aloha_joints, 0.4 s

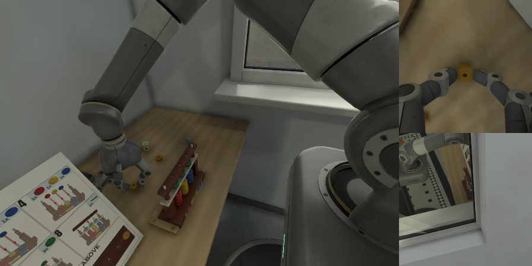R joints 35 56 44 104 -69 52 -14, 599 -15 36, 0 0 -100, 78 63 0, 21, tips 0 -24 175, 30 113 166, 0 20 177, -30 113 166. Torso joints 721. Base. Camera 216 230 511, 36 -72 -59, -91 -42 -5
[0.613, 0.980, 0.763, 1.812, -1.206, 0.901, -0.237, 0.14, 0.000, -0.024, 0.175, 0.030, 0.113, 0.166, 0.000, 0.020, 0.177, -0.030, 0.113, 0.166, 0.721, 0.000, 0.000, 0.000]

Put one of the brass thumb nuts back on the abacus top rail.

[0.789, 0.852, 0.879, 1.934, -1.167, 0.960, -0.586, 0.04, 0.000, -0.017, 0.173, 0.030, 0.100, 0.175, 0.000, 0.009, 0.174, -0.030, 0.100, 0.174, 0.721, 0.000, 0.000, 0.000]
